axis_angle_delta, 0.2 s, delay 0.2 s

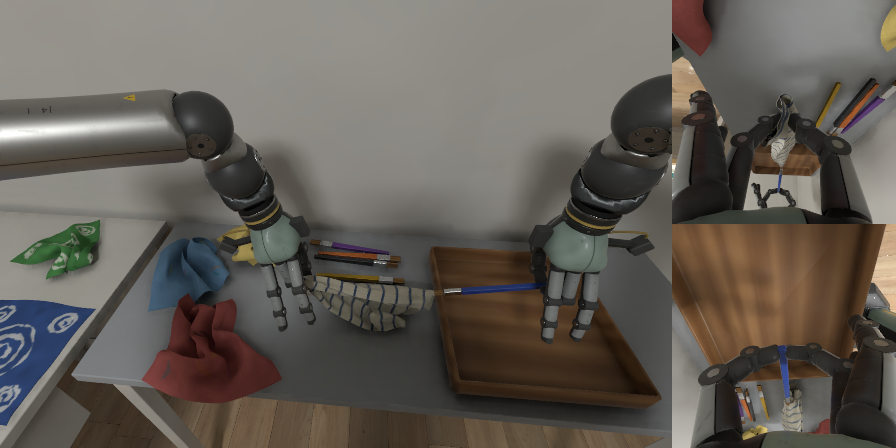R 506 -302 115, 0 0 -100, -100 0 0, 3, tips 0 -13 129, 23 77 145, 0 8 130, -23 87 141. L 504 95 100, -1 -34 -94, 100 -1 0, 0, tips 0 13 146, 23 -86 142, 0 -4 148, -23 -77 145. Base. Camera 139 7 552, 75 7 -65, 9 -100 0

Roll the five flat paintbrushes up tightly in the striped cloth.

right position: 0.2 -0.9 -0.5; rotation: -0.88 -0.39 -0.26 0.1; gripper: 0.0; thumb: 0.0 0.9 -0.5; index: 0.0 0.1 0.0; middle: 0.0 -1.5 -1.0; ring: 0.0 0.1 0.0
left position: 0.0 -0.4 -0.1; rotation: -0.97 -0.14 0.18 0.1; thumb: 0.0 -1.9 -0.9; index: 0.0 -0.3 -0.2; middle: 0.0 2.9 -1.7; ring: 0.0 0.0 0.0
